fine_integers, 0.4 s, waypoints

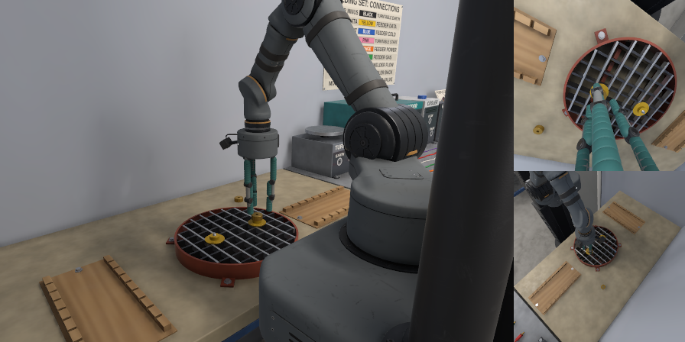R 501 -142 86, 0 0 -100, -93 36 0, 44. Base. Camera -121 413 440, 71 -63 -30, -67 -75 -1
50146,-14214,8645,-17720,25928,13,4392,0,0,0

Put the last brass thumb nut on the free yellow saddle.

50145,-14377,8594,-17745,25899,51,4392,11,-7381,-19
